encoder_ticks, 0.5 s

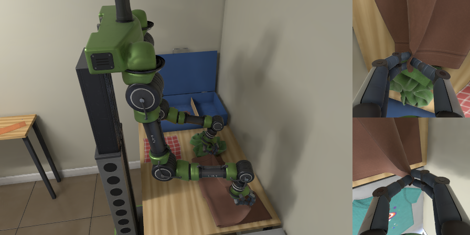R joints 13 2 93 -2 -104 -14, 519 -311 929, 51 0 -86, 86 1 51, 0, tips 0 -7 142, 12 7 144, -12 9 145. L joints -15 6 77 7 -108 16, 466 116 860, 24 0 -97, -97 0 -24, 0, tips 0 6 141, 12 -9 145, -12 -8 145. Torso joints 799. Base. Camera 77 -974 1963, 12 80 -59, 99 -16 -1
2198,2069,3103,2021,869,1889,0,0,-7,142,12,7,144,-12,9,145,1880,2115,2928,2123,818,2227,0,0,6,141,12,-9,145,-12,-8,145,799,0,0,2048

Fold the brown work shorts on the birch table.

2181,2163,2898,2023,972,1912,0,0,11,132,12,-6,138,-12,-7,137,1892,2172,2813,2125,847,2209,0,0,-10,132,12,5,138,-12,7,138,799,0,0,2048
